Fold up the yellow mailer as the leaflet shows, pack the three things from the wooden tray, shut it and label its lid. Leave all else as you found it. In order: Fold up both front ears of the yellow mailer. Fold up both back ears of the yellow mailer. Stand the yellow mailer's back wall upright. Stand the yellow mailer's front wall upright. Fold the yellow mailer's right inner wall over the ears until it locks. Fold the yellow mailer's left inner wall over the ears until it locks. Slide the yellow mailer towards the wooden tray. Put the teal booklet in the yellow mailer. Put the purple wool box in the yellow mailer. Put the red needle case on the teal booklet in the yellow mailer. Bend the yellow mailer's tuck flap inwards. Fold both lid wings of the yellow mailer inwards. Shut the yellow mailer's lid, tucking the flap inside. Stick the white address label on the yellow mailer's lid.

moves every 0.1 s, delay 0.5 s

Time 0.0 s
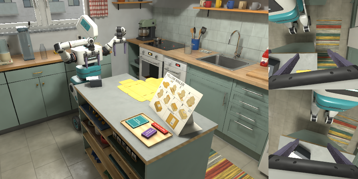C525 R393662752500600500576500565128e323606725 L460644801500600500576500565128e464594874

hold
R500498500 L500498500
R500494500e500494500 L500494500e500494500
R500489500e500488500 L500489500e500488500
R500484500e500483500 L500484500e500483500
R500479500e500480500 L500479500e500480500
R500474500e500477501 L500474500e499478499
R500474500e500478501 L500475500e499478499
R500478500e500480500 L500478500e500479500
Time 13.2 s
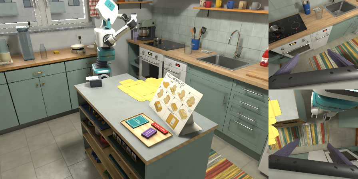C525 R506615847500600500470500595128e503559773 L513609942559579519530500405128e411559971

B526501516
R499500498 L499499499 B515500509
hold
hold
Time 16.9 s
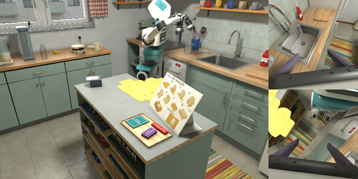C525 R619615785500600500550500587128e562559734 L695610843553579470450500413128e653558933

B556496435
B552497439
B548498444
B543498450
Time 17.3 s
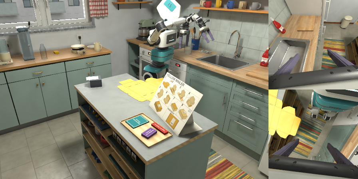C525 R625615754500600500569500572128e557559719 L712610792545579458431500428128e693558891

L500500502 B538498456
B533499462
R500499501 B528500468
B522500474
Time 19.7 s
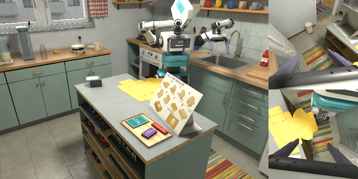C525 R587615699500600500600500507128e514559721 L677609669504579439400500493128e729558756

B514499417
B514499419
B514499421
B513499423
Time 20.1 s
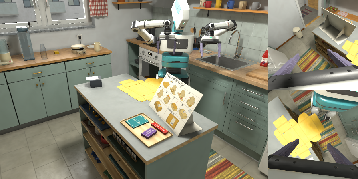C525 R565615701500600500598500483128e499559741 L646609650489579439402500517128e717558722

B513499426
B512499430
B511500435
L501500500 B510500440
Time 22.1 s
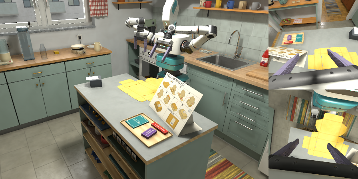C525 R514615734500600500563500423128e489559804 L542609643452579461437500577128e647559654

R480517490499533501500 L482547479508502490460e468519482
R481516490498533501500 L483545480508502490460
R482515492498533501500 L485543482507502490500
R481516492498534501500 L484543482507502491460
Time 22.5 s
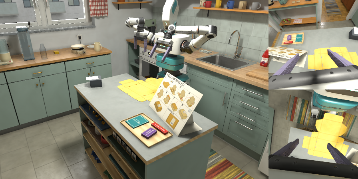C525 R513616734500600499557500418128e489559804 L541612642454580462437500578128e645560652

R481516491498534500500e501499499 L483545481507501491460
R481516490497533500500e501498498 L484545480507501490460
R482515491497533501500e500499497 L485544482507502491461
R482516492498533501500e500501495 L487545484507502492472
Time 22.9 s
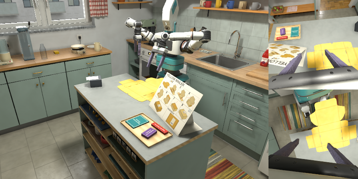C525 R504623730498600498510498401128e489560804 L534632633467591474439501580088e631567646

R481516491498533500500e500501494 L490547488505501493500
R481516491497533500500e500501495 L493548492504501495500
R481516491496533500500e500501494 L497545496502500497500
R482516491496533500491 L500540499501500497500
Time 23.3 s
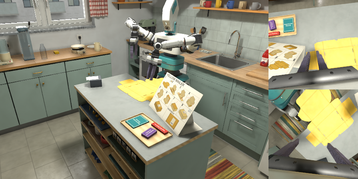C525 R496630726496600496460495408128e489560803 L526652625481597486442500581008e613575644

R482515491496533500500 L500527500
R481516491497533500475 L499514500500500500500
R481516491497533500500 L500505500
R482516491496533499478 L500502500
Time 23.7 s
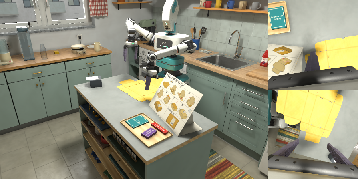C525 R488637722494600495421492440128e489560800 L523673622490599493442500582000e601586644

R482515491495532499500e495509494
R482516492495532499469e495511493
R481516491496533500500e494513493
R481516491496533499461e493516492
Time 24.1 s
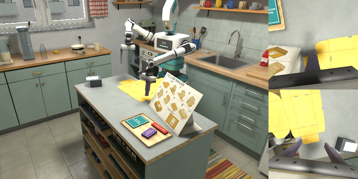C525 R480644718492599494401491486103e488562795 L523680622491599494443500582000e599591644

R481519491495533499500
R482524491496532499469
R484533492497529498500e494521487
R487542494498523498500e490532489
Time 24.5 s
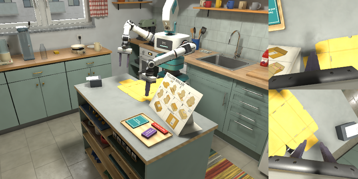C525 R471651714490599492407493535052e486567792 L523681622491599493443500582000e599591644

R492545497500513498500e491533490
R498541499501504498500e495525491
R500528499
R500515500500500500500
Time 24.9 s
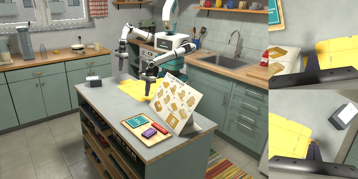C525 R464662710489599492433498574000e484574787 L524681622491599493443500582000e599591644

R500506500
hold
hold
hold
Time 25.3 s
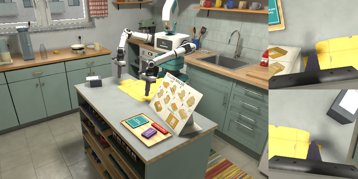C525 R462679710491599494442500582000e481585783 L523681622491599493443500582000e599591644

R501510499501500499500 L501510499501500499500
R501520498501500498500 L501520499502500498500
R501524497501500498500 L501524498502500498500
R502522498502500498500 L501522498501500498500
R502518499503500496500 L500518499502500496500
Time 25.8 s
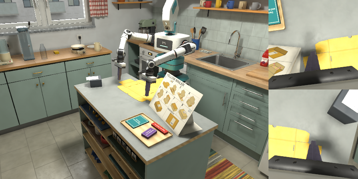C525 R462681710491599494443500582000e481586782 L523681622491599494443500582000e599591644

R501514499504500494500 L499515501504500494500
R500512498 L499511502503500496500
R501509499 L500508501
R501506499 L500506500
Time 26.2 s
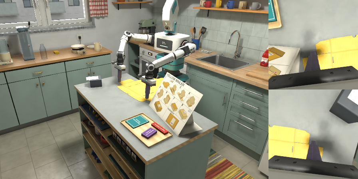C525 R462689709494600496443500582000e481592778 L524689621494600496443500582000e596597644

hold
hold
R505504494 L496504505
R508502490 L493502510
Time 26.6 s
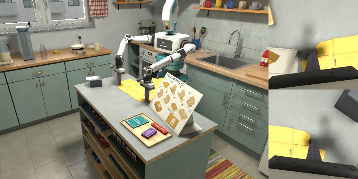C525 R463694709500600500443500582000e482597775 L524694621500600500443500582000e590602647

R508502489 L493501510
R504500494 L496500505
R504493494497500502500 L496492504499500504500
R505483493494499505500 L495483506497500507500
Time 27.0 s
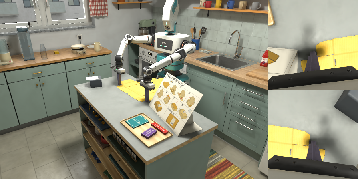C525 R463694708499600500443499582000e482598774 L524694621500600500443500582000e590602647

R508475491494499505500 L494476510497500507500
R510474487496500503500 L491474515499500505500
R512477483497500501500 L487477517500501503500e502481503
R514481480497500501500 L485481520500501503500
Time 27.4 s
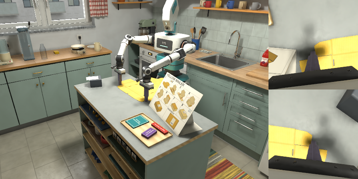C525 R464694707499600501443498582000e483596773 L523694623500600499442501582000e590600647

R517487478 L484487524
R519494476498499500500 L483495526
R517502475e511501481 L482503524
R517505475499500499500e512505479 L482506524
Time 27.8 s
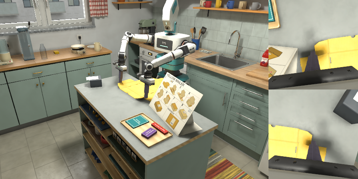C525 R466684704491600496443498582000e483588775 L521683625493600493442502581000e595591645

R516510478e512509478 L485510523501500500500
R514514481501500499500e512513480 L486513519501500499500
R512516483501500498500 L488516516501500498500
R510518485501500498500 L490518514502500498500
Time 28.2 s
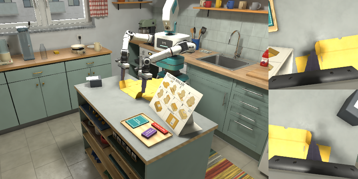C525 R472679695490599494442499582000e487587768 L514679634491599493442501582000e591588648

R507519490501500498500 L492519511
R505519493501500498500 L495519507501500499500
R502513496 L497513504
R500507499 L498506503
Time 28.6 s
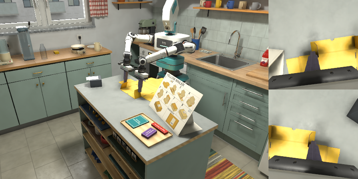C525 R479683686492600495442499582000e493593759 L508683644492600494442500582000e583592653

R493502507500499500500 L494502509500499500500
R487503514500498500500 L489503517501498500500
R482503519500497500500 L486504522501498500500
R482502519500497500500 L487503521500497500500
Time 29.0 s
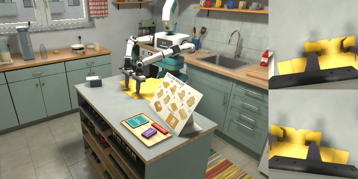C525 R481691682495600497443500582000e496600754 L505691648495600496442500582000e579597655

R483502519500497500500 L488503521500497500500
R483502519 L487503521500498500500
R482502520501498501500 L487503521500498500500
R483502520501497501500 L487503521501497500500
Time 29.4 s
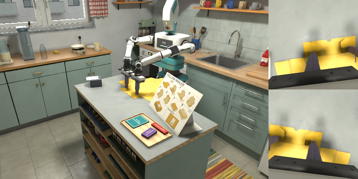C525 R478692685495600496441500581000e492599758 L502691652495600496441500580000e575598658

R483502519501497501500 L487503521501497500500
R483503519501497500500 L487503521500497500500
R483503520501498500500 L487503521500497500500
R483502520501498500500 L486503522500497500500
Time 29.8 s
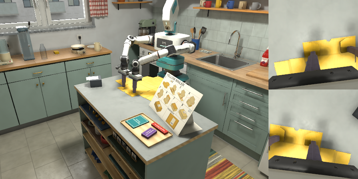C525 R472691693496600495438501578000e487597766 L497691661495600496438500578000e570598664

R482502520501497501500 L486503522
R484499518500497501500 L488500520500498500500
R490480512498499502500 L493484512499498502500
R498461504496500502500e497472519 L498466502497499504500
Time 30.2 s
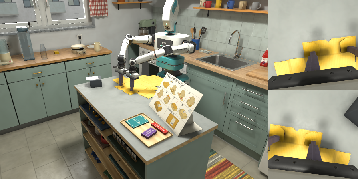C525 R465692701496600495434501575000e483597773 L491691670496600496434500576000e565600671

R513459495492499495500e497477520 L499457494496497507500
R527472489489499486500e494496520 L496461489497493508500
R533488485488499480500 L489475483499488510500
R536500483488499478500 L485490478501485511500e509491491
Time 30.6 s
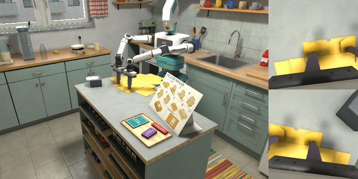C525 R459691709495600495432500573000e480594780 L486691679496600496432500573000e561600676

R540508479487499481500 L485500473502483512500e508497491
R543514476488499484500 L487506470501484512500
R541518477489499488500 L494515472500489509500
R535517480491500491500 L500521476499494506500
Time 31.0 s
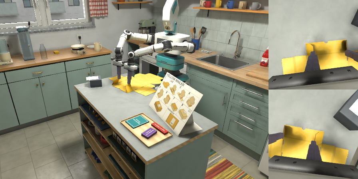C525 R466676706507598482432518571000e478590788 L484674676485598490427496568000e567587671

R523512487494500494500 L501517484
R513506493496500497500 L501509491499499501500
R506502497 L500504496
R502501499499500499500
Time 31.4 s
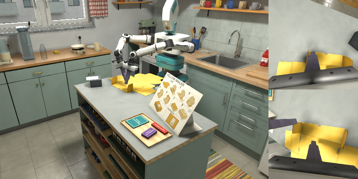C525 R483680696533588466440547564000e477601790 L479675664471595486415481549000e570588666

R500501500
L500500500
hold
hold
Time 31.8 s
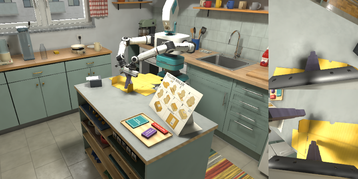C525 R492685691539582458444557560000e477606790 L479681658468594484414479546000e570591665

R506511492500502500500 L503505499501501500500
R511521486500503500500 L506509499502502499500
R510522488 L507510501502502498500
R504515494 L506506503501501498500
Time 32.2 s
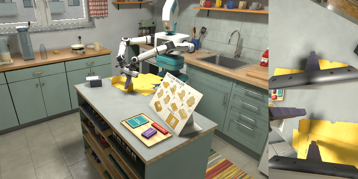C525 R492685691539582458444558560000e477606790 L479681657468594484414479546000e570591665

R501508498 L506501505502500498500
R501507500 L506497505503500497500
L507493506504501496500
L509489509504501495500
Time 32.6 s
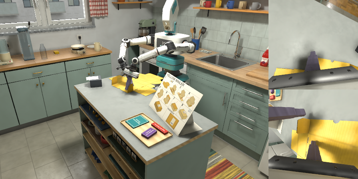C525 R496691687538582457446557561000e478610786 L481684657469594486414479547000e571592663

L512487511505500495500
L514487513505500494500
L516489515506501493500
L518492517506501493500
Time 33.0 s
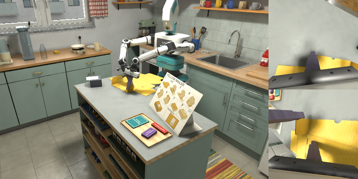C525 R496692687538582457446558561000e478611786 L484683660473596490414481547000e572592663

L519496518506501492500
L520499518507501492500
L520504518507501492500
L520508516506500493500
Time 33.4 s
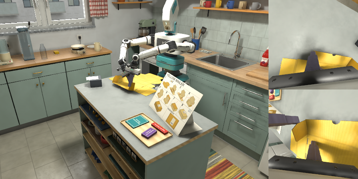C525 R496692686539581457446558561000e478611785 L489677664481598497413484546000e574588662

L517511514505500493500
L514512511504501494500
L509511507503501495500
hold
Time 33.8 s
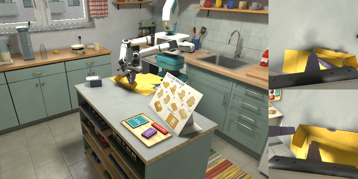C525 R496692686538581457446558561000e478611785 L496674671490599505412488546000e575587661

L498498496
L494489492500500500500
L494489494
hold
